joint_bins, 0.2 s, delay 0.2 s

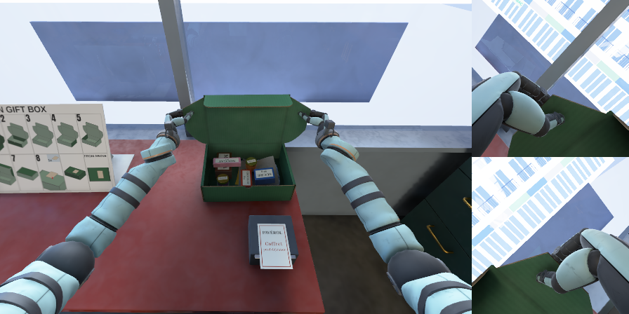R joints 39 25 -12 74 4 -18 125, 719 -220 1032, 71 70 -1, 70 -71 0, 0, tips 12 32 104, 18 41 105, 3 42 105. L joints 43 23 -23 74 -21 -25 157, 717 150 1033, 72 -70 0, -70 -72 0, 0, tips 14 -33 103, 18 -43 105, 4 -42 105. Torso joints 277. Base. Head 0 39. Camera 127 0 1408, 71 0 -70, 0 -100 0

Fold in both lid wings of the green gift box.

124 103 148 136 100 117 127 0 128 128 128 128 128 128 128 129 128 123 112 138 133 112 110 132 0 128 128 128 128 128 128 128 128 128 128 128 128 128 128 128
